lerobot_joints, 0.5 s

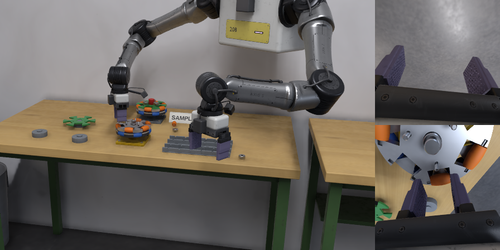R joints 32 65 -65 104 60 -68 62, 396 -388 110, 1 0 -100, 37 93 1, 40. L joints 44 37 -46 86 54 -98 32, 563 289 211, 0 0 -100, 0 100 0, 94. Torso joints 529. Base. Camera 1379 1082 645, -65 -70 -31, -74 67 2
{"right_j1.pos": 32.2, "right_j2.pos": 64.5, "right_j3.pos": -65.3, "right_j4.pos": 104.4, "right_j5.pos": 59.6, "right_j6.pos": -68.1, "right_j7.pos": 62.3, "right_grip.pos": 42, "left_j1.pos": 44.3, "left_j2.pos": 36.8, "left_j3.pos": -45.9, "left_j4.pos": 85.6, "left_j5.pos": 53.8, "left_j6.pos": -97.7, "left_j7.pos": 32.1, "left_grip.pos": 100, "t1.pos": 529.4, "forward.pos": 0.0, "left.pos": 0.0, "turn_left.pos": 0.0}

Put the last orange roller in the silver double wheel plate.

{"right_j1.pos": 19.0, "right_j2.pos": 78.5, "right_j3.pos": -66.8, "right_j4.pos": 122.2, "right_j5.pos": 50.4, "right_j6.pos": -59.2, "right_j7.pos": 82.1, "right_grip.pos": 45, "left_j1.pos": 44.3, "left_j2.pos": 36.8, "left_j3.pos": -45.9, "left_j4.pos": 85.6, "left_j5.pos": 53.8, "left_j6.pos": -97.7, "left_j7.pos": 32.1, "left_grip.pos": 100, "t1.pos": 529.4, "forward.pos": 0.0, "left.pos": 0.1, "turn_left.pos": 0.0}
